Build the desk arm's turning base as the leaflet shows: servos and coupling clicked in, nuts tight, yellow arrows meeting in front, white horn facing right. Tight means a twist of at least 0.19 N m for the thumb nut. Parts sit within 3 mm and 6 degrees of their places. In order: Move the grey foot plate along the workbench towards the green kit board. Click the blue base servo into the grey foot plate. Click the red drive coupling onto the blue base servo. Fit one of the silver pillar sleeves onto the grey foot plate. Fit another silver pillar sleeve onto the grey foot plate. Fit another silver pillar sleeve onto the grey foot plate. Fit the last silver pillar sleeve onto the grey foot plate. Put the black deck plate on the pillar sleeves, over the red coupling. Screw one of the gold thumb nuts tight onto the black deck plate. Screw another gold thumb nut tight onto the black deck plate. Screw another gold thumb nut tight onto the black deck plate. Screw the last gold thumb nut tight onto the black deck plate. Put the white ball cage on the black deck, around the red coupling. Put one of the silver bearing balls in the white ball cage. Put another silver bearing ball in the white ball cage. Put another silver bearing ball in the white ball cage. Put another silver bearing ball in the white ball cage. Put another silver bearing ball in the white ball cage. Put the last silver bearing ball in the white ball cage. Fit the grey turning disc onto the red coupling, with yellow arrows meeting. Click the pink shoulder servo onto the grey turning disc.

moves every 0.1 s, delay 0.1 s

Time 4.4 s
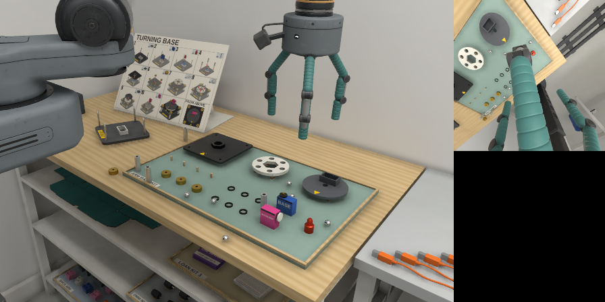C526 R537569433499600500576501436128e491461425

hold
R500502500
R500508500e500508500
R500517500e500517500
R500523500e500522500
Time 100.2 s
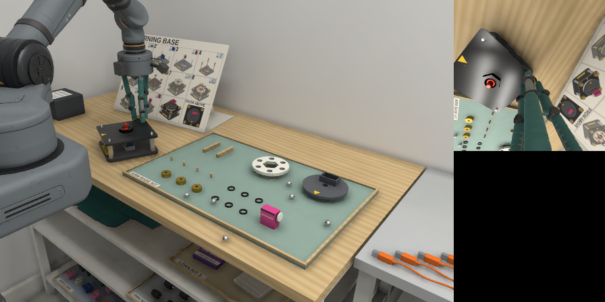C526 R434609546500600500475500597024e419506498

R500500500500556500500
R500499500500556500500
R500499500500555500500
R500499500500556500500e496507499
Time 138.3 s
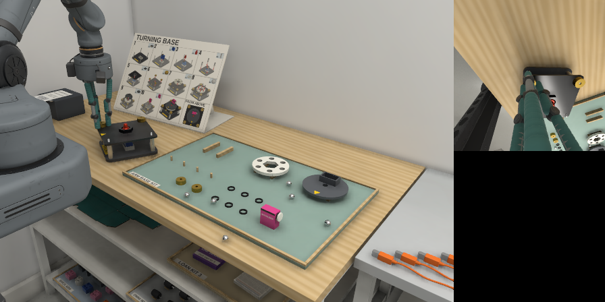C526 R407609533500600500553500585024e401498489

R500500500500556501500
R500500500500555500500
R500500500500555500500
R500500500500556500500
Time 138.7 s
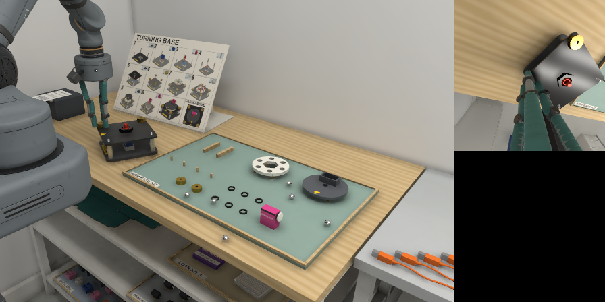C526 R407609533499600500598501519024e399500488

R500500500500556500500
R500500500500556500500
R500500500500556500500e496505495
R500499500500556500500
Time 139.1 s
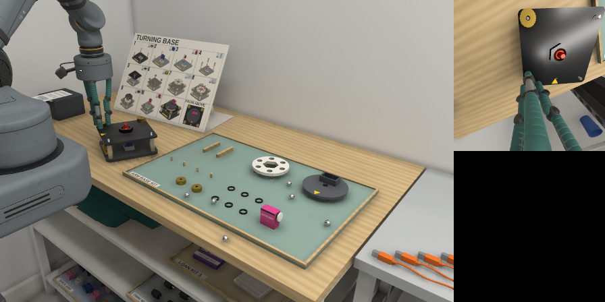C526 R407610533499600500580500439024e398502487

R500499500501556500500
R500499500501555500500
R500499500500555500500
R500499500500556500500
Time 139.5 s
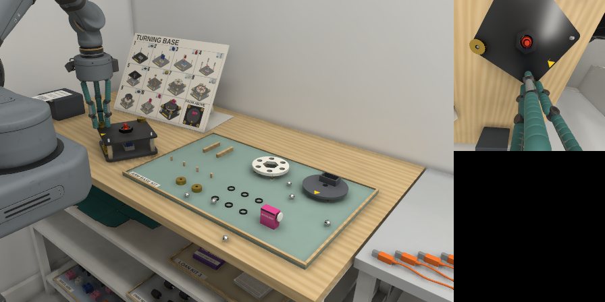C526 R407610533499600500509500400024e397504486

R500499499500556500500
R500499499500556500500e497505495
R500499499500556500500
R500499499500556500500
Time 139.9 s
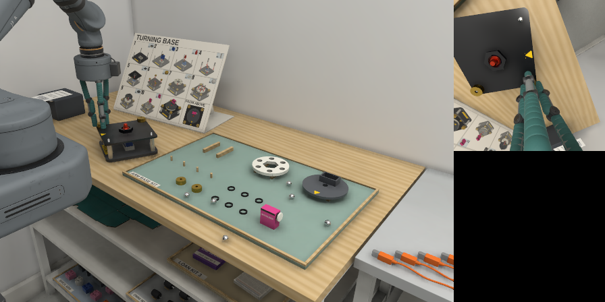C526 R407610533499600500433499426024e396506485

R500499499500556500500
R500499499500555500500
R500499499500548500510
R500499499500510500509
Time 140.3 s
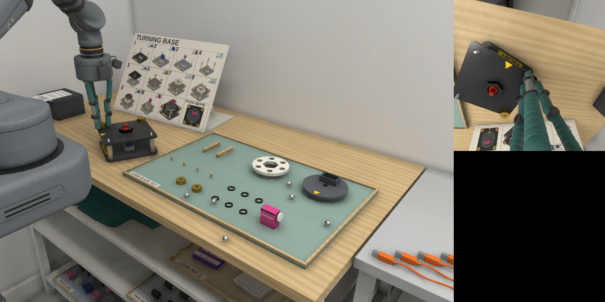C526 R407609533499600500400499496025e396507484

R500499499500468500500e500500500
R500500501500448500500
R500501501500445500500
R500501500500444500500
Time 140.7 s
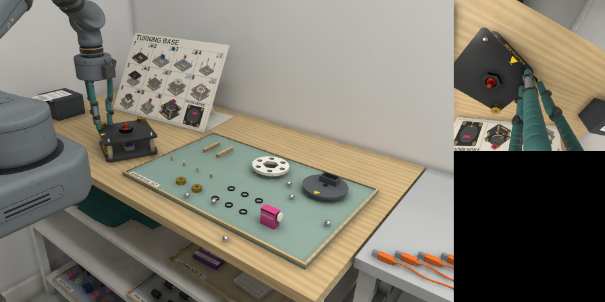C526 R407609533499600500421499439033e396506484

R500500500501444500500
R500499500500445500500
R500499500500445500500e501498500
R500500500500445500500
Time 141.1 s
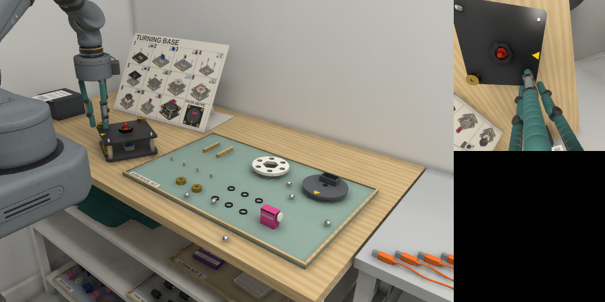C526 R407609533499600500491500400033e397504485

R500500500500444500500
R500500500500444500500
R500501500500445500500
R500500500500445500500
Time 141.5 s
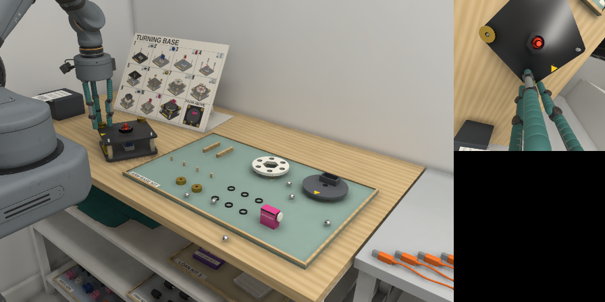C526 R407609533499600500568501426033e398502486

R500500500500445500500
R500500500500445500500
R500500500500445500500e502498502
R500500500500444500500
